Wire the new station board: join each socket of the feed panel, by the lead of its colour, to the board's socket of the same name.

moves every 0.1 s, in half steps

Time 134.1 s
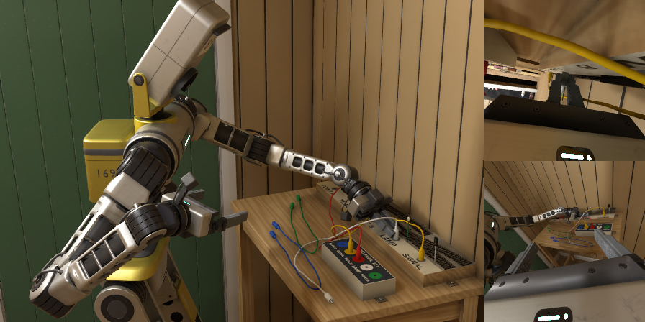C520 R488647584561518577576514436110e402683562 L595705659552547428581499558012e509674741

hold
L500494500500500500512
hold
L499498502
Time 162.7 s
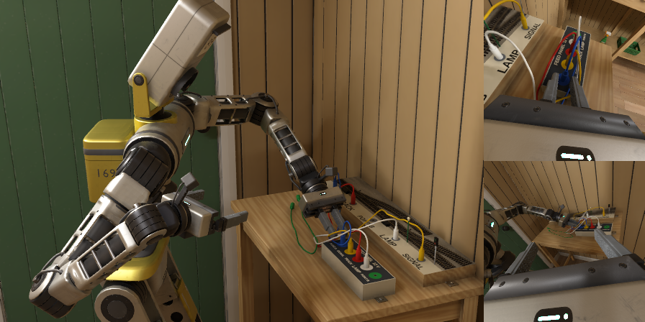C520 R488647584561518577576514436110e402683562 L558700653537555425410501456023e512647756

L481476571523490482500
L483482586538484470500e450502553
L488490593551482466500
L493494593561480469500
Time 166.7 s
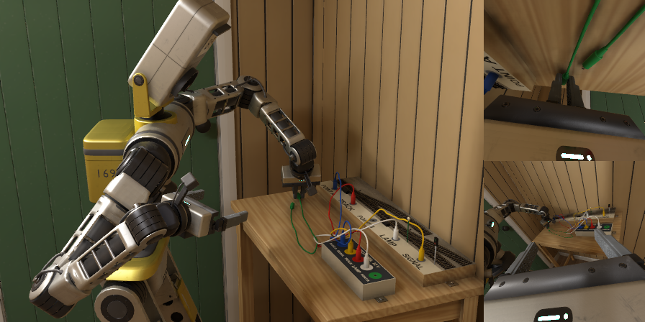C520 R488647584561518577576514436110e402683562 L539713744498584554400502494011e501637768

L505418489500480482500
L513404484501468476500
L523394473501458467500
L531388462502452461500e521452477
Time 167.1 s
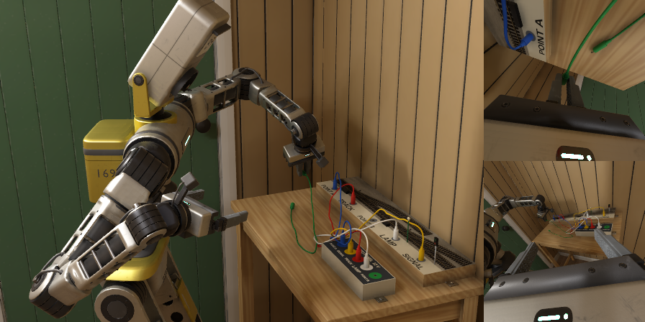C520 R488647584561518577576514436110e402683562 L543690739503584554408524468011e500630769

L539392450501448454500e534430457
L548402442501446451500e535408441
L554416434500444448500e538414427
L559428429498444447500e536426417
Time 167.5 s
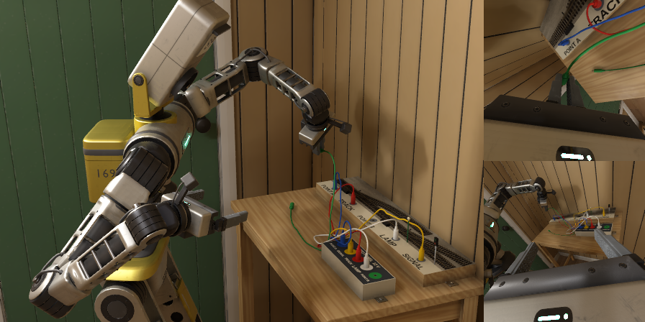C520 R488647584561518577576514436110e402683562 L554669726511581557444553436011e508613756

L561442426497446445500e534442412
L563452422497446445500e535464410
L566464419495448444500
L568478416494450441500
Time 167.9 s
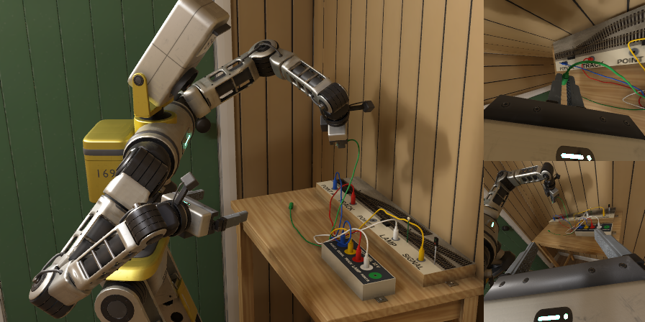C520 R488647584561518577576514436110e402683562 L568659708521576562500563422011e516604736

L569498414494454438500
L567518418492456437500
L558552431490458436500
L548586446488460435500
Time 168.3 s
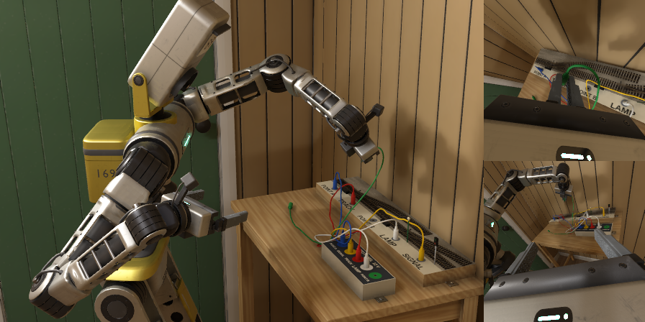C520 R488647584561518577576514436110e402683562 L580664693531568566547549427011e523610715

L534608466486464436500
L520616483486468439500
L509608496486476448500
L505594498489482461500
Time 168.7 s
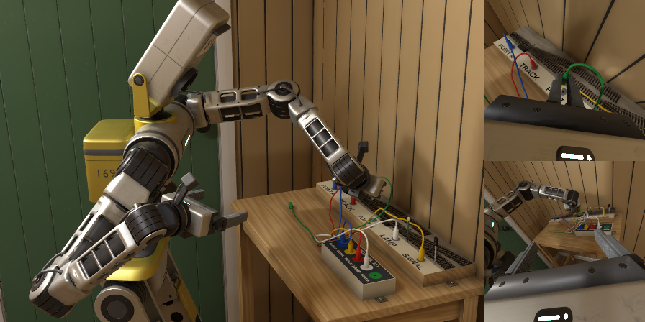C520 R488647584561518577576514436110e402683562 L586690688545557569580509440011e527625706

L502574501493488474500
L500556500496494487500
L499530502
hold
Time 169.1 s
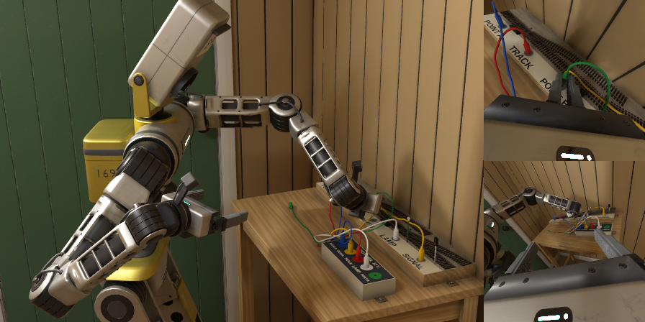C520 R488647584561518577576514436110e402683562 L586700688547555569583500444011e527634703

hold
hold
L500506500
L500514500
L500516500501500498500
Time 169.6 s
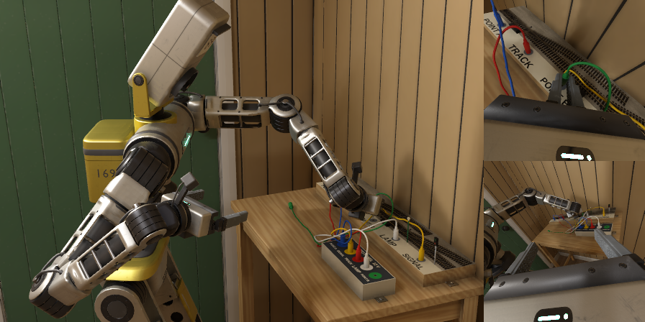C520 R488647584561518577576514436110e402683562 L586701688547555569583500444011e527635703

L498516499
L496516498
L496516500
L494522499
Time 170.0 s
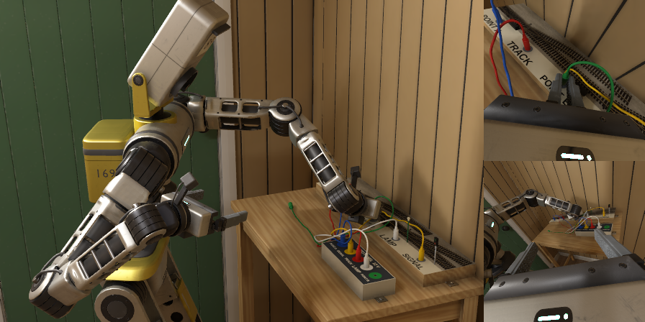C520 R488647584561518577576514436110e402683562 L586703688548553570583499444011e527637702

L493528501
L491536500
L488536501496500507500
L488534501
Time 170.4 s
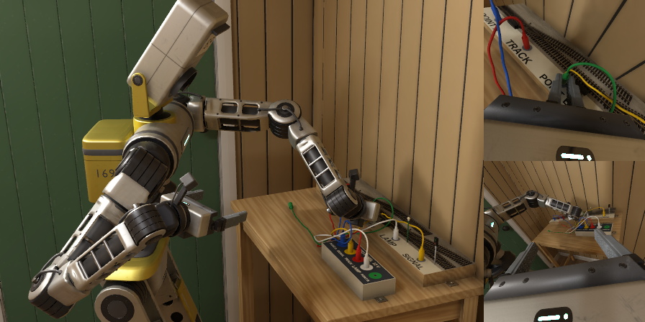C520 R488647584561518577576514436110e402683562 L586704687550551570583498444011e527638702

hold
L493526501
L496518500
L499510502
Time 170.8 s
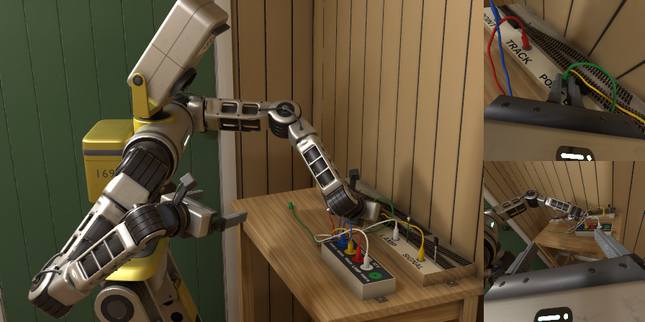C520 R488647584561518577576514436110e402683562 L586704687549552570582499443011e527638702

L500502500
L502500501
hold
hold
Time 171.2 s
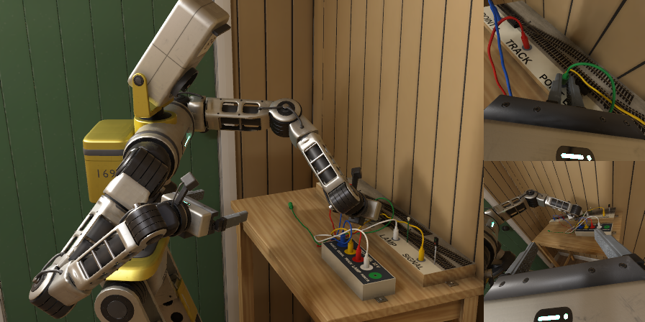C520 R488647584561518577576514436110e402683562 L586704688547555569583500444011e527637702

L500494500
L500488500
L500480500501500498500
L500474500
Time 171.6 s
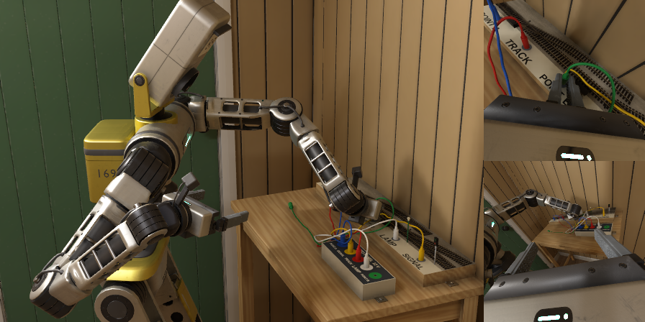C520 R488647584561518577576514436110e402683561 L586704688547556569582500443011e527636703

L501474498
L500492496
L503498495
L503498495
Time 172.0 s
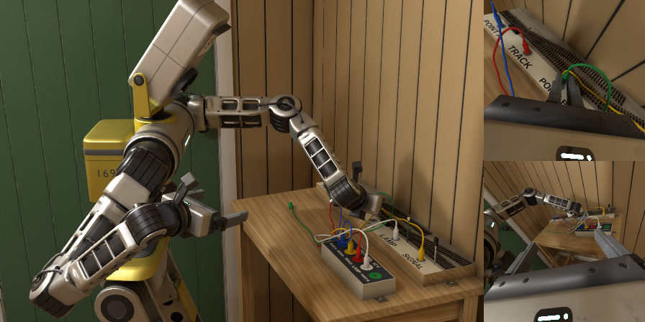C520 R488647584561518577576514436110e402683562 L586700687547554569583500444011e527635703

L502500496
L501502498
hold
hold
L500502500
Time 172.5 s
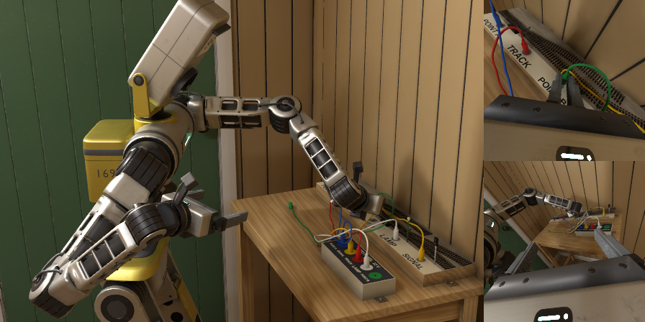C520 R488647584561518577576514436110e402683562 L587699686548554569583500444011e527635702

L499504502
L499510502
L500514500
L500510500
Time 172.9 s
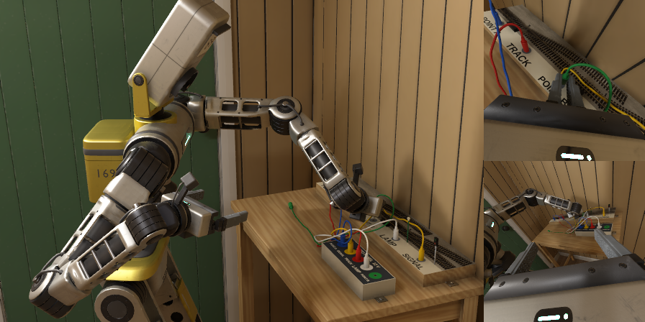C520 R488647584561518577576514436110e402683562 L586701687547554569583500444011e527636702

L499504502
L497500505
L496500507
hold
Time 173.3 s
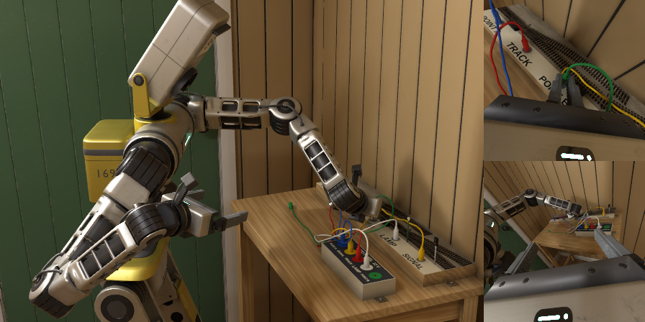C520 R488647584561518577576514436110e402683562 L586702688547554569583500444011e527636703

hold
hold
L500500500497500501500
hold
L499506502499500502500
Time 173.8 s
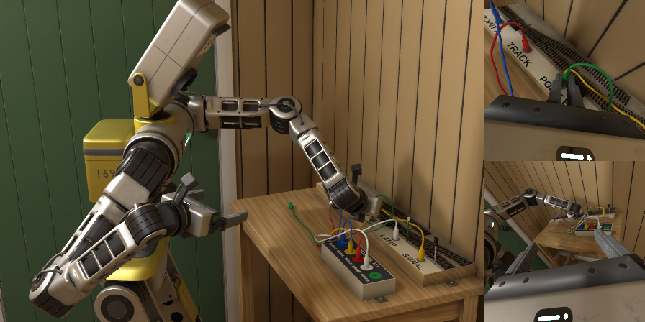C520 R488647584561518577576514436110e402683562 L586702688547555569583500444011e527636704

L497512501
L496516500
L495518497
L494524499
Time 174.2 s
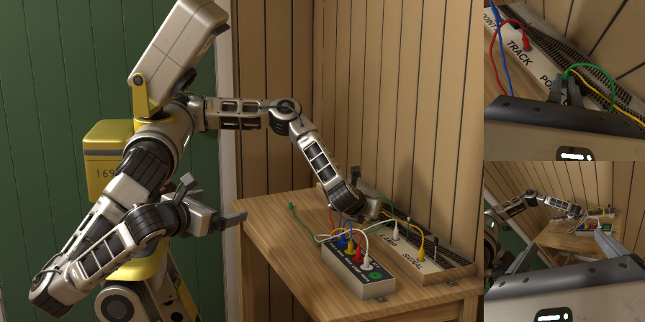C520 R488647584561518577576514436110e402683562 L586703688548554569583499444011e527637703

L491528500
L491530500
L488534501
L488534501
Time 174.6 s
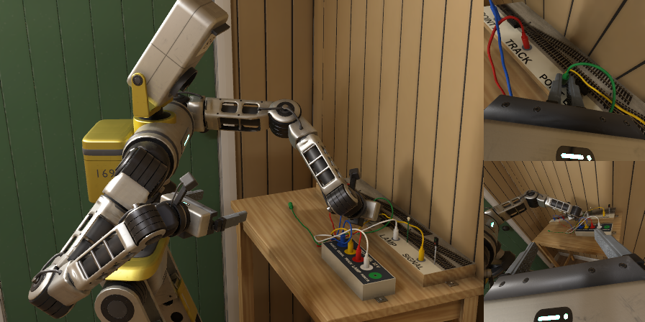C520 R488647584561518577576514436110e402683562 L586704688549552570582498443011e527638702

hold
L493524501
L497516501
L499508502
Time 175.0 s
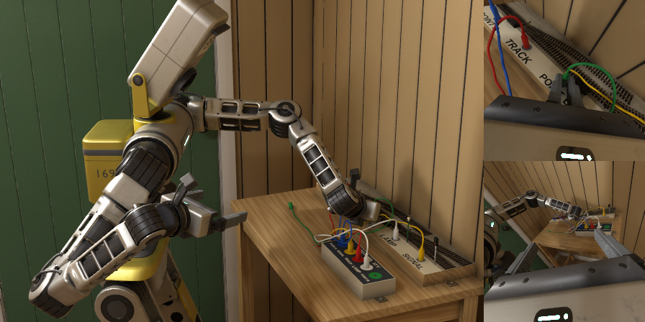C520 R488647584561518577576514436110e402683562 L586704688548553569582499443011e527638702

L501500503
L502498501
hold
hold
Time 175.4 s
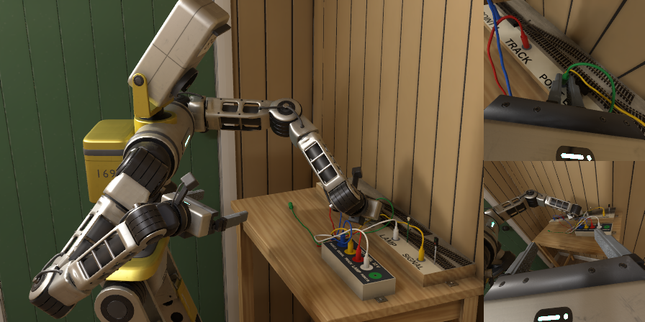C520 R488647584561518577576514436110e402683561 L586704688547556569583500444011e527637703

L500492500
L500488500
L500482500
L500476500
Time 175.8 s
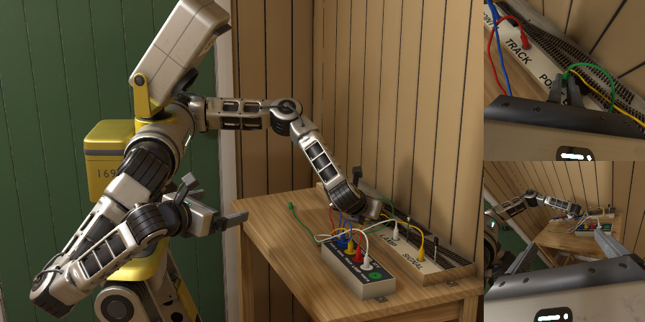C520 R488647584561518577576514436110e402683561 L586704688546557568582501443011e527637704

L500476500
L497496501
L500504504
L498504508
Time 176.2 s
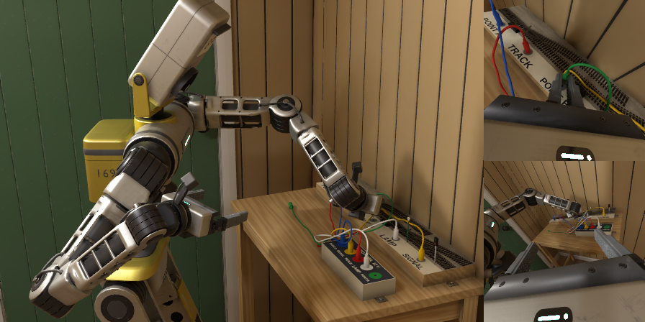C520 R488647584561518577576514436110e402683562 L586701688547555569583500444011e527635704

L494506515
L494506520
L494504524
L493500526
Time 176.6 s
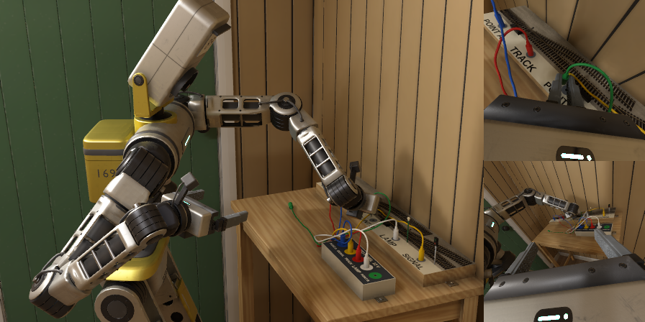C520 R488647584561518577576514436110e402683562 L585702692547555569582500443011e528634708

L493500521
L495500518
hold
L501500498
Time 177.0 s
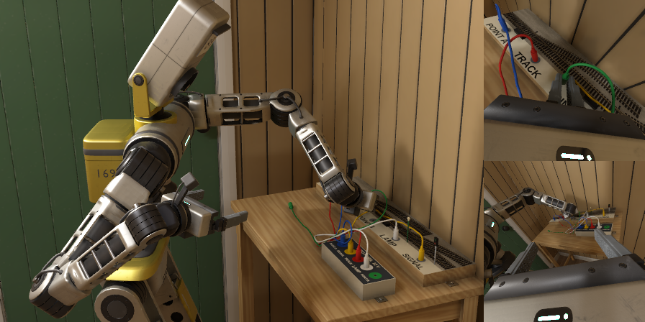C520 R488647584561518577576514436110e402683562 L584701696547556569583500443011e528633712

L505500482
L507498470
L507496465
L508496468
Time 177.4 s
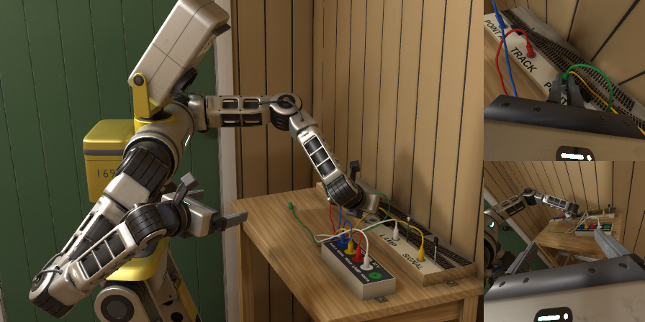C520 R488647584561518577576514436110e402683562 L585701690547556569583500444011e528635707

L506500480
L502500492
hold
L500500500
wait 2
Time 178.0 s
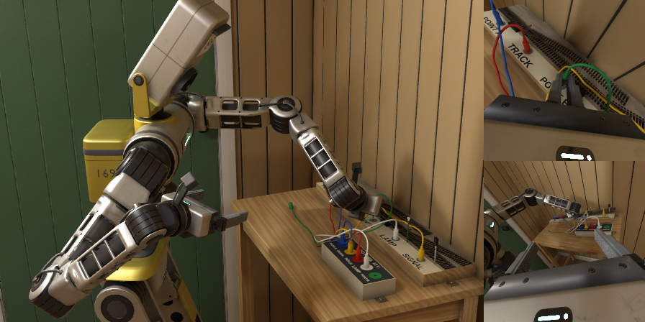C520 R488647584561518577576514436110e402683562 L586701688547556569583500444011e527635704

L502504501
L500508500
L498514499
L496516500
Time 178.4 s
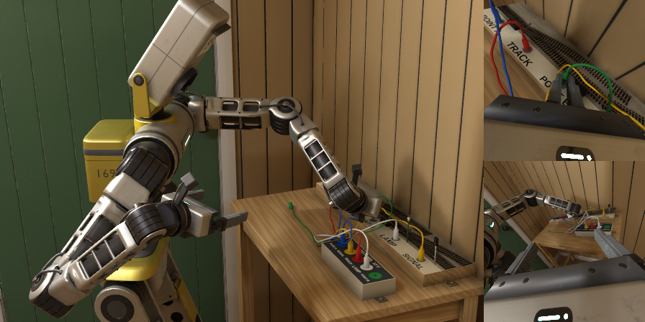C520 R488647584561518577576514436110e402683562 L586703688547555569583500444011e527637704

L496516500
L494520499
L493526501
L490530502
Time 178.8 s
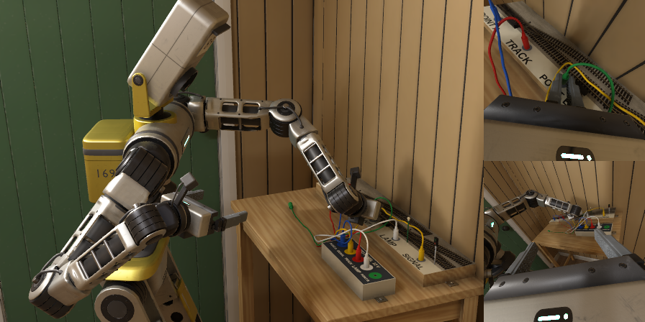C520 R488647584561518577576514436110e402683562 L586704688548553569582499443011e527638703

L488534501
L488534501
hold
L493520501
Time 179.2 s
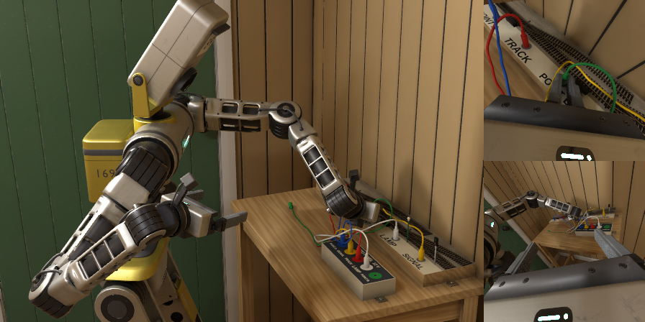C520 R488647584561518577576514436110e402683562 L586705688549552569582498443011e527639703

L495512502
L499502502
L501496503
L502494501
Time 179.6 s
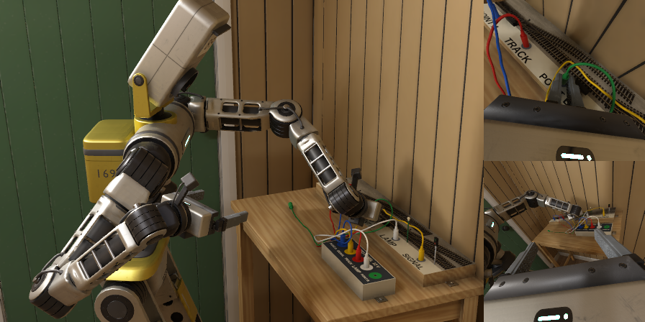C520 R488647584561518577576514436110e402683562 L586705688547556568582500443011e527638703

hold
hold
L500500500500500500500
hold
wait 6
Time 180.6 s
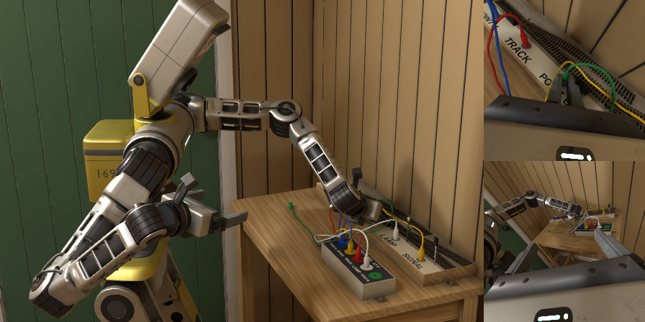C520 R488647584561518577576514436110e402683562 L586705688546556568583500444011e527638704

L500500500500500500512
hold
hold
hold
L497496496
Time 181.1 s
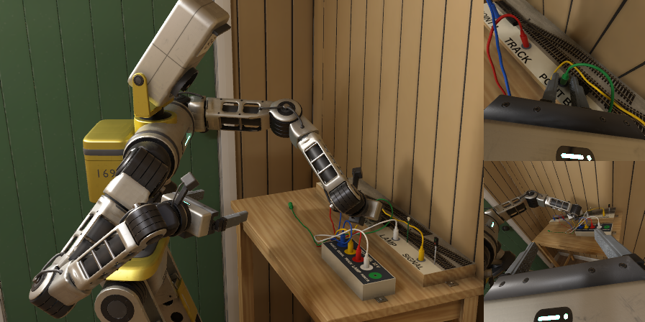C520 R488647584561518577576514436110e402683562 L586705688546556568583500444023e527638704

L488482485501500498500
L476464476501502503500
L464444482505510521500
L454434497512518538500
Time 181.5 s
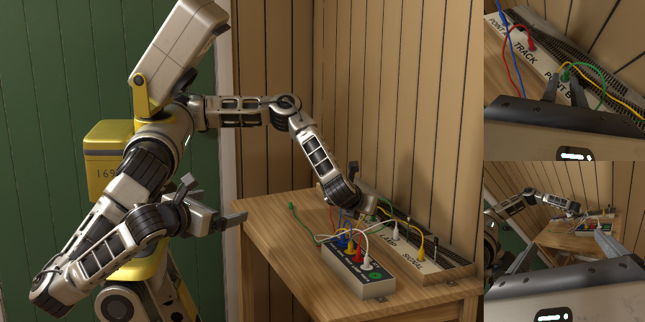C520 R488647584561518577576514436110e402683562 L581697684545558568580506441023e527632704

L449440516514526552500
L448452532515532559500
L449464543515536562500
L449474546514538564500
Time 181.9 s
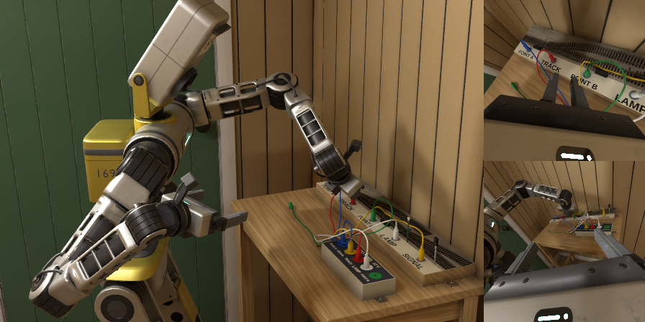C520 R488647584561518577576514436110e402683562 L569686690535568565553543427023e526621716

L451484547511540562500
L453490548508542558500
L455492549508544558500
L456496547506546557500
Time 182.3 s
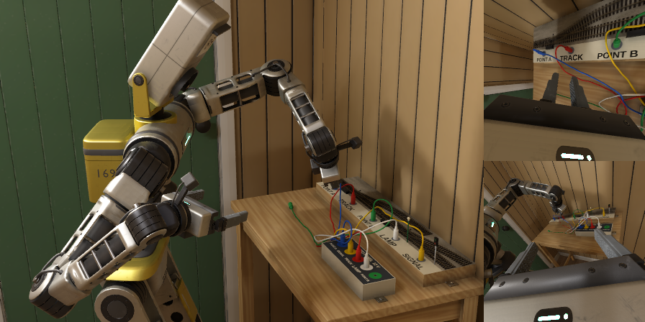C520 R488647584561518577576514436110e402683562 L559683700522576561503562422023e523616730

L456502547506548555500
L455506549504548554500
L456508550505550552500
L456512550503552551500
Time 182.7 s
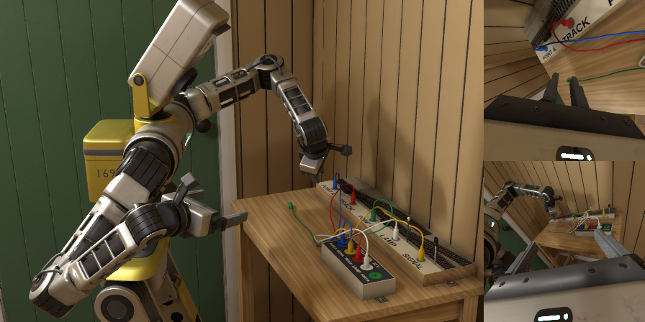C520 R488647584561518577576514436110e402683562 L549684711512581557450555433023e517615743

L456518551501552550500e471502552
L455524553501554550500e470504550
L456534551501554550500
L458544550500554547500
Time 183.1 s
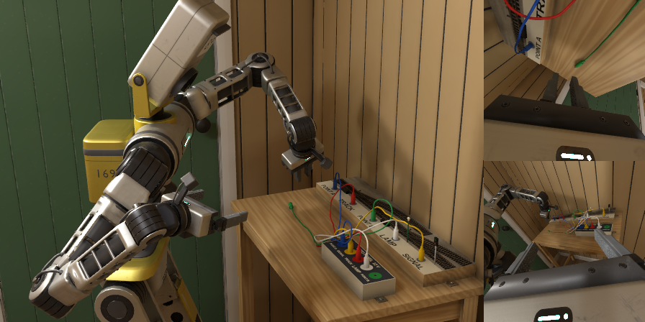C520 R488647584561518577576514436110e402683561 L539689722503584555412528462023e511616754

L464556544498550544500
L469562534499542538500
L480556521499528524500
L493544510499514511500
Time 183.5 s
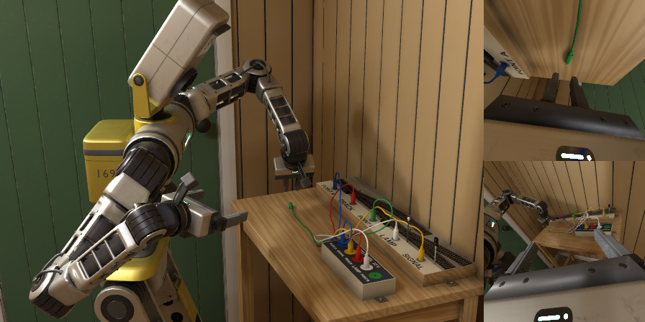C520 R488647584561518577576514436110e402683561 L532701730498584554400503491023e508623760

L498524504500506504500
hold
hold
L501502498
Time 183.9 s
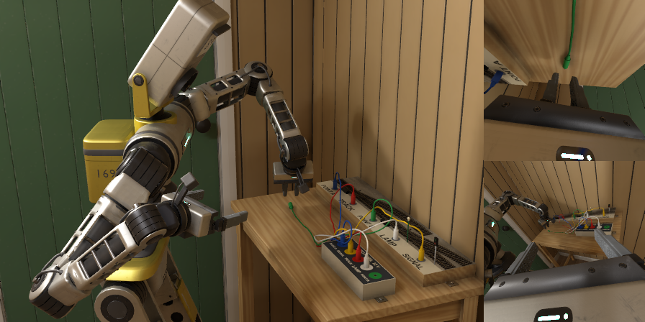C520 R488647584561518577576514436110e402683561 L532705731497584554400500495023e509624759

L501516498
L502532501e504528502
L501538503e503534504
L499534502498498499500e503522499
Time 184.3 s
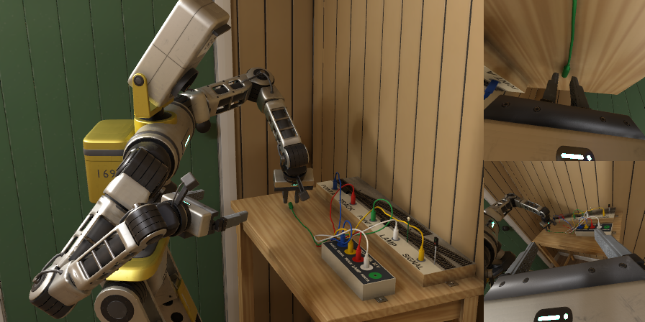C520 R488647584561518577576514436110e402683561 L532712731497584553400500495023e510629759

L499526497
L500520500
L500512500
hold
hold
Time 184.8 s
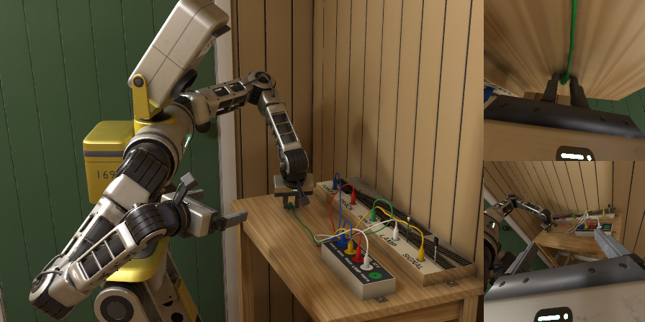C520 R488647584561518577576514436110e402684561 L532715731497585553400500494023e510631758

L500504500500500500477
hold
hold
hold
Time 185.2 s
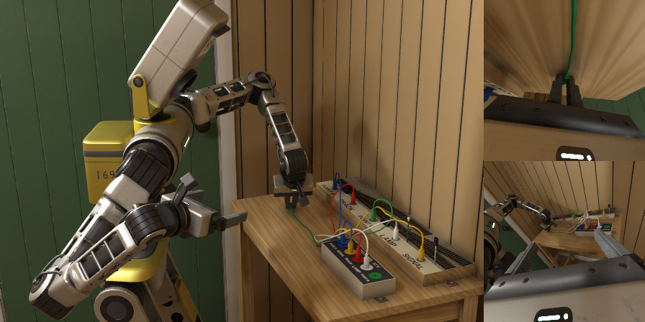C520 R488647584561518577576514436110e402684561 L532715731497584553400500494010e511631758

hold
hold
L501476498499498497500
L504448493501496494500
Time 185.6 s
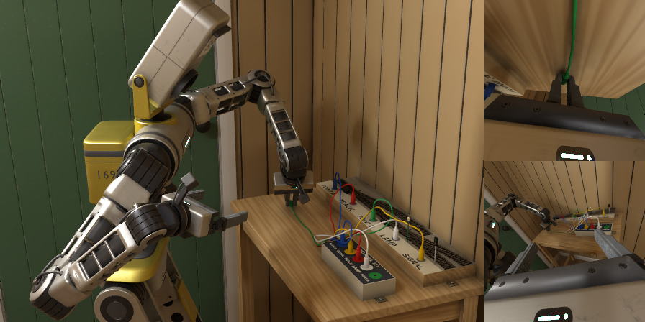C520 R488647584561518577576514436110e402684561 L532712730498585553400502493011e510630759

L506428480500492487500
L511418465501490480500
L520414447499486475500
L526416428499482472500
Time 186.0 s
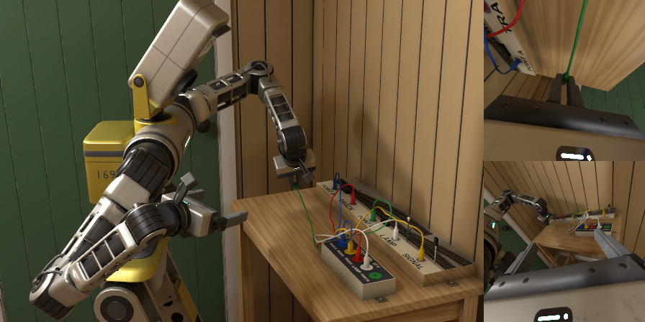C520 R488647584561518577576514436110e402684561 L535693721507585553403518484011e510623757

L531424414497480467500e534456439
L535432406494480463500
L536442399492480462500e531450414
L536452395489480461500e525450407
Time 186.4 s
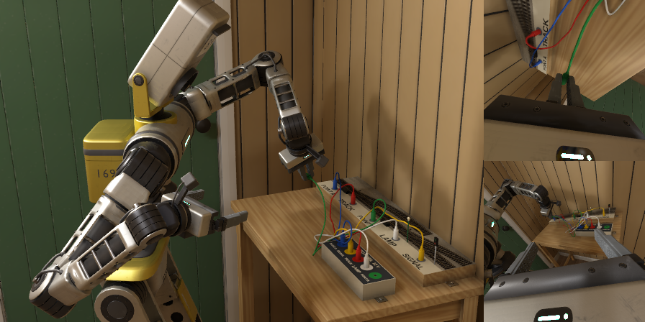C520 R488647584561518577576514436110e402683562 L543679699522583552415543468011e517613741

L538458391486478457500e520464409
L539462390482478457500
L542468389477480457500
L541472386475480456500
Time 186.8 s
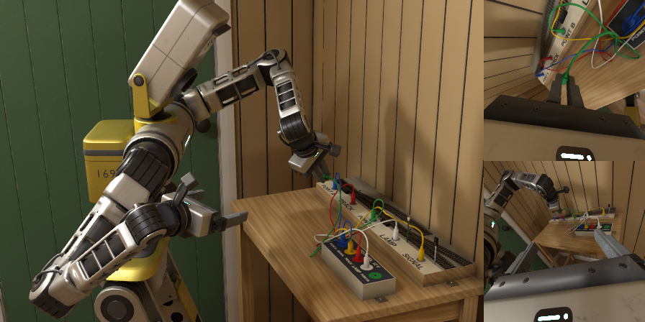C520 R488647584561518577576514436110e402683561 L551672678539580546436559451011e521607721

L540478383471482456500
L540482383467482456500
L542488384463484458500
L543494382459486461500
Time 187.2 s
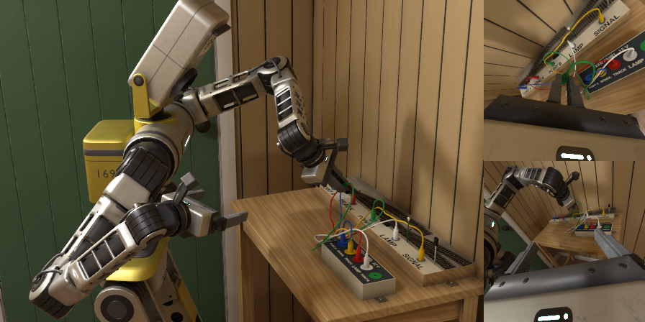C520 R488647584561518577576514436110e402683561 L561667648560573532469559426011e522608702

L542500380456488464500
L541508382455490465500
L539522385455492470500
L538540391453494474500
